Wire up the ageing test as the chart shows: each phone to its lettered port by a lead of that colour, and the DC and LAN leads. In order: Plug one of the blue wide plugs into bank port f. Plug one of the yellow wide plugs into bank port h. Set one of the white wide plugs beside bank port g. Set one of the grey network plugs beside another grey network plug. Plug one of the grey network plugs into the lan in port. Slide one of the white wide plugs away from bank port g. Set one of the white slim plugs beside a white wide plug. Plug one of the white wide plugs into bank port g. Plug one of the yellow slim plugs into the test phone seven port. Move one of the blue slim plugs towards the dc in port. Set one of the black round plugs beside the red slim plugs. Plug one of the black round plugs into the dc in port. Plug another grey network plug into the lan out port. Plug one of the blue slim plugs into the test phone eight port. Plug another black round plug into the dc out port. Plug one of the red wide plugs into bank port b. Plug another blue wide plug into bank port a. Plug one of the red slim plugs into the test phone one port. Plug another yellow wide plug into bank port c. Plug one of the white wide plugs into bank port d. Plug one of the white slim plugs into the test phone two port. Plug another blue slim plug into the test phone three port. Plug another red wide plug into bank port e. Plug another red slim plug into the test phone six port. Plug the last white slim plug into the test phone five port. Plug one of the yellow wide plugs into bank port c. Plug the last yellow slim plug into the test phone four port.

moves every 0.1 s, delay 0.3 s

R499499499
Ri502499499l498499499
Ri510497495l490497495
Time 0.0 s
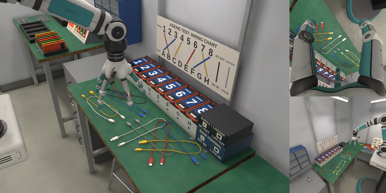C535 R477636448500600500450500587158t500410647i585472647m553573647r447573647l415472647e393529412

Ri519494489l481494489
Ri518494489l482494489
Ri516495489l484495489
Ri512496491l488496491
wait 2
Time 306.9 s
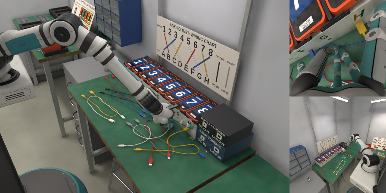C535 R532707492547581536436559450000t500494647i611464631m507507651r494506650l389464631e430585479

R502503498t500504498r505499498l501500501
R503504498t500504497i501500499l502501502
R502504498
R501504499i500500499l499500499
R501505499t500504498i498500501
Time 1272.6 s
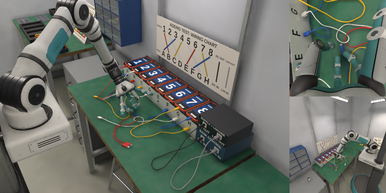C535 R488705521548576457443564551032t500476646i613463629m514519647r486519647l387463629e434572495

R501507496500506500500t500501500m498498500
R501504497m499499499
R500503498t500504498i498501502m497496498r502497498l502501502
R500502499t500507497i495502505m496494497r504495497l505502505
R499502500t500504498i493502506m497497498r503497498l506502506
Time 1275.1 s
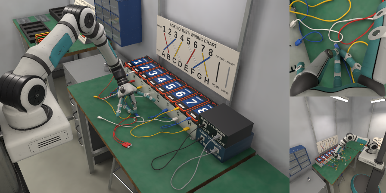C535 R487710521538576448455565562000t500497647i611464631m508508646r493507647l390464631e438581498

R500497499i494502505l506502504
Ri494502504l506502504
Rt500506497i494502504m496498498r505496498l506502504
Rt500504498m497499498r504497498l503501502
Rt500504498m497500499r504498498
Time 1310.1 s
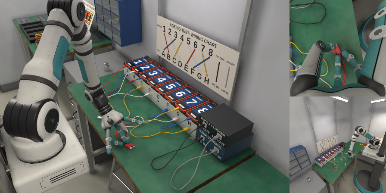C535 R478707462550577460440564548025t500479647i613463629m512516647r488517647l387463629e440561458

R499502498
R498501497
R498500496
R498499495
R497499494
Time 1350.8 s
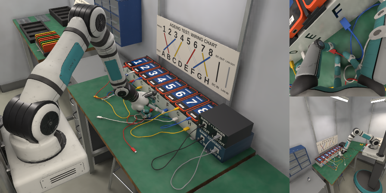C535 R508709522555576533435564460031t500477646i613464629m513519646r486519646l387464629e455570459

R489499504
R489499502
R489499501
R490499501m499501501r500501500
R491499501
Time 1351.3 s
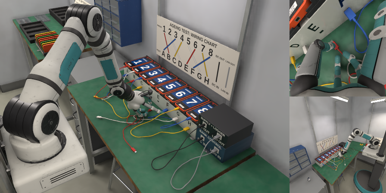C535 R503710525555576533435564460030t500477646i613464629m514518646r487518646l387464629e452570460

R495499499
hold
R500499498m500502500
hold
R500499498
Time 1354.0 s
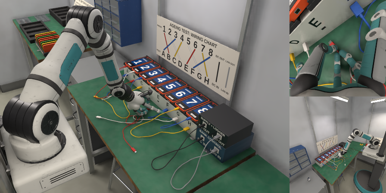C535 R502711527553577536437564457008t500486647i611464631m508508645r492508645l388463630e452572461

Ri494502505l506502505
Ri496501503m497500499l506502505
Rt500500501m498502500r502502501l506502505
Rt500502499m497501499r503501500l506502504
Ri499500501m496500499
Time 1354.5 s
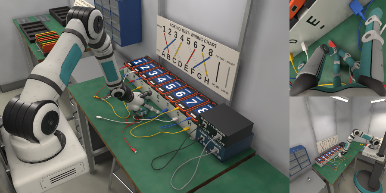C535 R502712526553576536437564457000t500492644i603467638m506504644r492505643l394465635e452573462

Rt500503498i498501501r504500499l503501502
Ri499500501l505502503
Rl505502503
Rl504501502
Rl504501502
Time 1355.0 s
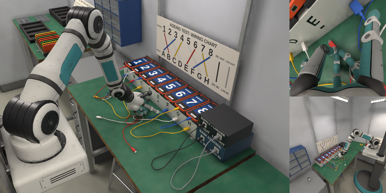C535 R502712526553576536437564457000t500492644i600468640m507504644r493504644l401468640e452573462

Rl504501502
Ri501500499l504501502
Rl504501502
hold
Rl503501501
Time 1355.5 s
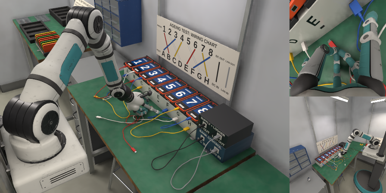C535 R502712526553576536437564457000t500492644i598468641m507504644r493504644l406470643e452573462

Rl503501501
Rl503501501
hold
hold
hold
hold
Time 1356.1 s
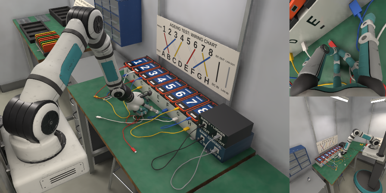C535 R502712526553576536437564457000t500492644i595469643m507504644r493504644l410470644e452573462

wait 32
R500498499
R501495499
R501492499
R501489499
R502487500t500498503i518494486m499502502r501503503l477492485
R502485500t500500503m498501502r502501503
R502485500500501499500t500501502m497500501r503500501
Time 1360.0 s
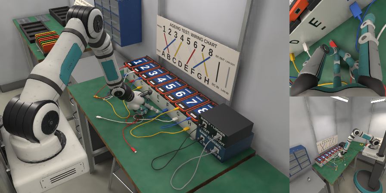C535 R502711527553577536437564457000t500492644i595469643m507505644r493505644l410471644e452571461

R502485499501502498500t500504501m495496503r505496502
R501486499502502498500t500505500m495496502r505495501
R501489499501502498500t500506500m494494498r506494499
Rt500507499m493493496r506493497
Rm494495497r506495498
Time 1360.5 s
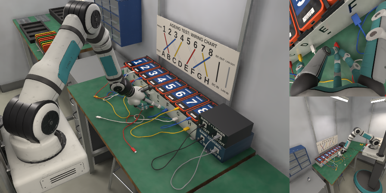C535 R503704527554576536437565457002t500492647i612464630m507506647r493507647l388464630e451567458

Rt500502498i498500501m495496498r505496498l503501503
Ri499500501m495496498r505496498l502500501
R499498498l501500501
Ri502499498l499500499
hold
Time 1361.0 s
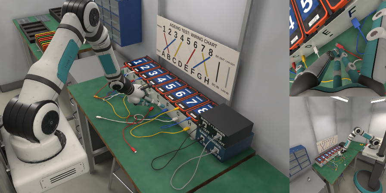C535 R504701527557574536438567459000t500495649i612464630m506506651r494506651l388464630e450566458

Rt500504497
hold
R500499499m495497498r504497498
Rt500505497i501500499
Rt500506497m495497497r505497497l498499498
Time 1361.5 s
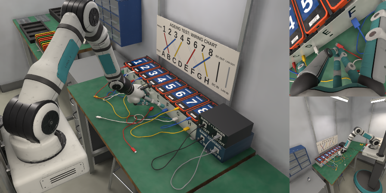C535 R504701527557574536438567459000t500493648i611464631m506504651r494504650l390465632e450565458

Ri500501500l499499499
hold
Ri500500499l499500499
Rt500505497r504498498
Ri502499498
Rl501500501
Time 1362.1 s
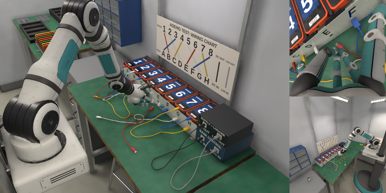C535 R504701527557574536438567459000t500492648i608465634m507504650r495503650l390464632e450565458

Rm495496497l503501502
Ri503499498
Ri502499498
Rt500505497l502501502
Ri500500499
Ri498501502r504499499l502501502
Ri496502503l502500502
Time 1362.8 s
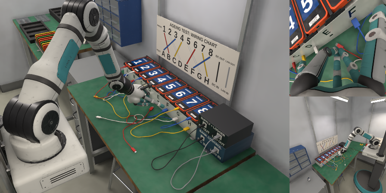C535 R504701527557574536438567459000t500492648i608465634m507504650r495503650l394466634e450565458

Rt500505497i495502504
R500500498i498501501l501500500
R501501497t500504497i499500501m495495497l499500499
R502502496500500501500t500501498i502499499m497498498r502501498l496499497
R503502496t500500499i506498495m498500498r501503498l493498494
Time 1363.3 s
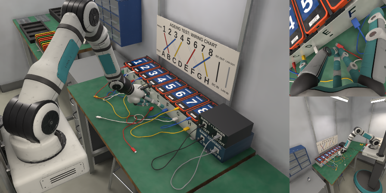C535 R504701527557574536438567459000t500492647i603467637m507504650r494503650l396466637e450565458

R503502496500501501500t500495499i508497493m503507499r498507497l493498494
R502502496t500497500i506498494m501503498r499506498
R502502496t500495500i507498494m502505498r497507499
R502502496500500501500t500499500i504499496m500502498r499503499l497499497
R503503496t500496500m502504499r498504499
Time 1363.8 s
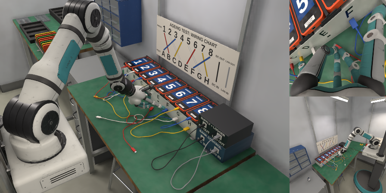C535 R505703526556575535436566460004t500490646i608465633m508506649r493507648l391465633e451566458

R503503496499501501500t500498500i503499497m501503500r499502500
R502503496t500495500m503505500r497504500l498499498
R502503496t500498500m501503500r498502500
R502505496t500495500m502505500r497504500
R501507497t500493500m504507500r496506500
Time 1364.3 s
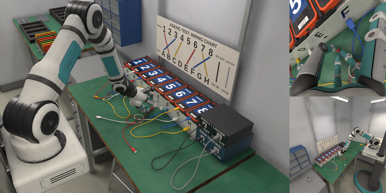C535 R507705524555576534435564460013t500485646i610464632m509510647r491512646l389464631e453567458

R500507499m503506500r497504500
R498506499
R495504500
R492501502
R489499503
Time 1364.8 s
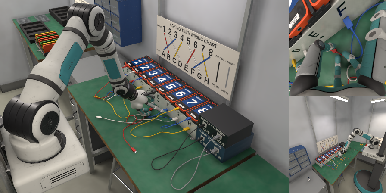C535 R507708524555577534435564460029t500477646i611464631m513518646r487518646l387463629e454569459

R488499503
R488499503
R488499502t500501500i501499498
R489499502t500503499i501500499m498498499r501498499l501500501
R492500501t500501500i502499498m499500500r500500501
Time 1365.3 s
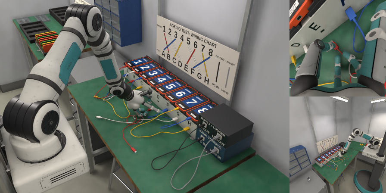C535 R502709525555576534435564460030t500476646i611464631m514519646r486518646l387463629e452570461

R496501499i502499498r500500501
Rt500499501i503499497m500502501
R500500498
R500500498m500503501r499502500
Ri503499497m501504501
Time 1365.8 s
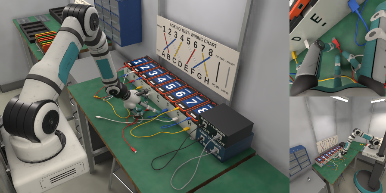C535 R498710526555576534435564460027t500478646i611464631m513516646r487517646l388463629e449571462

Rr499503500
Rm501504502
Rm501505502
Rr500503501
hold
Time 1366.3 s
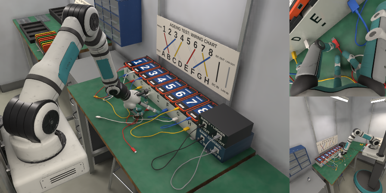C535 R498710526555577534435564460028t500477647i612464630m513517646r486517646l388463630e449571462

Rt500501500i501500499m500502501r500502501
R502500498500498500500i502500498m500501501r501500501
R505499499499496499500t500502500i501500499m499500500r500501501
R508499501498494498500t500501500
R509500502497493498500t500504498i501499499m498497498r502498499
R507501503497493498500t500507497i497500502m496494497r504496498l504502504
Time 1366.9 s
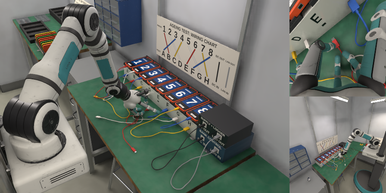C535 R499710526554577534435564459028t500478647i611464631m513517647r487518646l388463630e449570461

R505501503498494498500t500507497i494502505m496494497r503496498l507503507
R503500502499496498500i494502505l508503506
Rt500503499i494502505r501498499l507502506
R499498499500500500500i494502505r501499499l506502505
R499498498t500494503i508497493m503504503r499502502l491497492
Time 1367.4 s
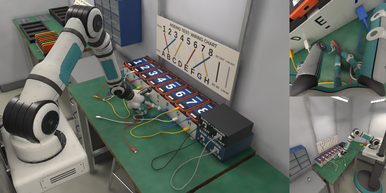C535 R502710528553577537443564448017t500485644i608465633m509513644r490514645l391465633e452572461

Rt500496502i509497492m502503502r499502502l491497492
Rt500501500i506498495m499499500r501499500l495498495
R500499499t500498501i504499496m501502501r499501501l494498495
hold
Rm502503502
